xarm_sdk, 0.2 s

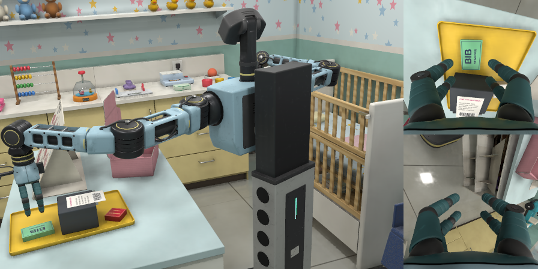R 395 -299 994, 18 47 -86, 29 81 50, 37, tips 19 -27 131, 19 27 131, -19 27 131, -19 -27 131. L 217 743 923, 0 0 -100, 98 -20 0, 59, tips 19 38 131, 19 -38 131, -19 -38 131, -19 38 131. Base. Camera -951 1014 1481, 74 -59 -32, -63 -77 -5
right.set_servo_cartesian([395.1, -299.5, 994.5, 149.8, 0.5, 160.2])
right.set_gripper_position(285)
right.move_thumb(18.6, -26.8, 131.3)
right.move_index(18.6, 26.9, 131.4)
right.move_middle(-18.6, 26.7, 131.0)
right.move_ring(-18.6, -26.7, 130.9)
left.set_servo_cartesian([217.1, 742.9, 923.4, -179.9, 0.1, 78.7])
left.set_gripper_position(452)
left.move_thumb(18.8, 37.7, 130.7)
left.move_index(18.6, -37.9, 131.1)
left.move_middle(-18.6, -38.0, 131.2)
left.move_ring(-18.6, 37.6, 131.1)
base.move(0.0, 0.0, 0.0)

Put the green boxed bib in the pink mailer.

right.set_servo_cartesian([395.1, -299.7, 994.4, 149.8, 0.5, 160.2])
right.set_gripper_position(283)
right.move_thumb(18.4, -26.7, 131.0)
right.move_index(18.6, 27.2, 131.2)
right.move_middle(-18.6, 26.8, 131.1)
right.move_ring(-18.6, -26.6, 131.7)
left.set_servo_cartesian([217.4, 746.4, 902.7, -180.3, -0.1, 78.2])
left.set_gripper_position(542)
left.move_thumb(18.8, 43.7, 130.8)
left.move_index(18.6, -43.9, 131.1)
left.move_middle(-18.6, -44.0, 131.2)
left.move_ring(-18.6, 44.6, 131.1)
base.move(-0.1, 0.2, 0.0)
